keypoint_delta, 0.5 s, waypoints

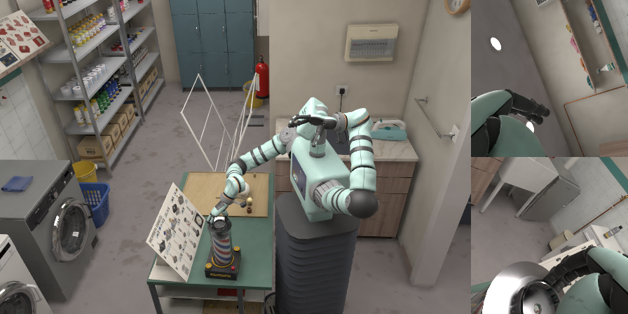R -138 1180 1184, 0 100 1, -91 0 -42, 49, tips 13 7 104, 17 68 105, 3 69 105. L 180 629 1015, -70 21 -68, 69 44 -57, 81, tips 13 10 103, 18 -89 104, 3 -90 105. Base. Camera 2340, -3 57 82, 100 6 0

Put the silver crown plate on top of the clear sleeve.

R500511501487500491514499503t500520498i499487498m501493498 L500500501500499499500500499t500500500i500500500 B500500500
